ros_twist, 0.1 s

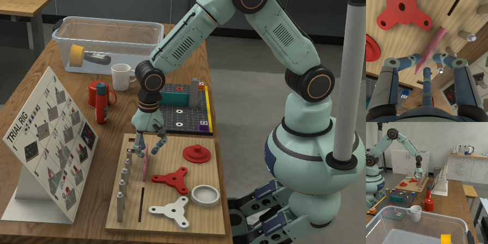R 463 140 83, 1 0 -100, 100 0 1, 30, tips 0 -23 146, 19 11 147, -20 12 146. Base. Camera 416 1236 862, -5 -85 -52, -100 0 8

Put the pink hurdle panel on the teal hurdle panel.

twist: {linear: {x: -0.004, y: -0.002, z: -0.060}, angular: {x: 0.04, y: 0.02, z: 0.00}}
gripper: {position: 0.030}
thumb: {thumb_x: 0.000, thumb_y: 0.000, thumb_z: 0.000}
index: {index_x: 0.000, index_y: 0.000, index_z: 0.000}
middle: {middle_x: 0.000, middle_y: 0.000, middle_z: 0.000}
cmd_vel: {linear: {x: 0.000, y: 0.000}, angular: {z: 0.00}}
